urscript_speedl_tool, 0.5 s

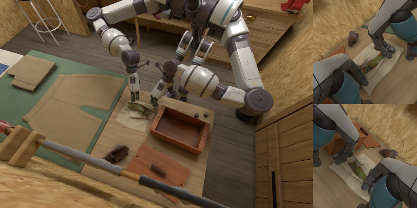R -113 835 530, 0 100 3, -1 3 -100, 35, tips 21 31 153, 30 86 155, 6 86 155. L 26 837 492, 2 100 3, 54 -4 84, 35, tips 22 -30 153, 30 -86 155, 6 -86 155. Camera 1690, 2 88 48, 100 -2 0

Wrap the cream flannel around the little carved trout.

speedl(in_tool([0.002, -0.001, 0.043, 0.00, 0.00, 0.00]), a=5) # right
rq_move(180) # right
set_thumb([0.000, 0.000, 0.000]) # right
set_index([0.000, 0.000, 0.000]) # right
set_middle([0.000, 0.000, 0.000]) # right
speedl(in_tool([0.000, 0.001, 0.039, 0.00, 0.00, 0.00]), a=5) # left
rq_move(179) # left
set_thumb([0.000, 0.000, 0.000]) # left
set_index([0.000, 0.000, 0.000]) # left
set_middle([0.000, 0.000, 0.000]) # left
